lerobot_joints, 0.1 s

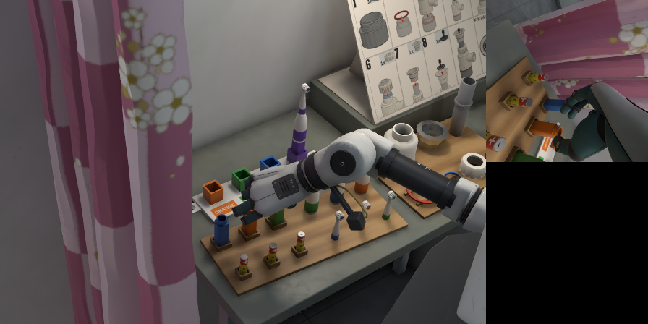R joints 2 21 96 -138 52 101, 492 -198 897, 53 -28 -80, 46 89 0, 36, tips 15 21 124, 24 72 125, 6 72 125, -10 40 66, -22 39 59. Torso joints 444. Base. Camera -25 711 1930, 39 -64 -66, -84 -55 4
{"j1.pos": 2.3, "j2.pos": 20.6, "j3.pos": 96.1, "j4.pos": -138.3, "j5.pos": 52.0, "j6.pos": 101.2, "grip.pos": 37, "thumb_x.pos": 15.1, "thumb_y.pos": 21.4, "thumb_z.pos": 124.0, "index_x.pos": 23.8, "index_y.pos": 72.3, "index_z.pos": 125.4, "middle_x.pos": 6.0, "middle_y.pos": 72.1, "middle_z.pos": 125.3, "ring_x.pos": -9.7, "ring_y.pos": 40.5, "ring_z.pos": 65.8, "little_x.pos": -21.5, "little_y.pos": 38.8, "little_z.pos": 59.3, "t1.pos": 443.9, "forward.pos": 0.0, "left.pos": 0.0, "turn_left.pos": 0.0}

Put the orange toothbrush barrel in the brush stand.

{"j1.pos": 3.4, "j2.pos": 20.0, "j3.pos": 91.9, "j4.pos": -136.8, "j5.pos": 50.0, "j6.pos": 98.0, "grip.pos": 38, "thumb_x.pos": 15.2, "thumb_y.pos": 21.3, "thumb_z.pos": 124.0, "index_x.pos": 23.8, "index_y.pos": 71.9, "index_z.pos": 125.5, "middle_x.pos": 6.0, "middle_y.pos": 72.3, "middle_z.pos": 125.4, "ring_x.pos": -9.7, "ring_y.pos": 40.6, "ring_z.pos": 65.7, "little_x.pos": -21.4, "little_y.pos": 38.8, "little_z.pos": 59.3, "t1.pos": 443.9, "forward.pos": -0.1, "left.pos": -0.1, "turn_left.pos": 0.0}
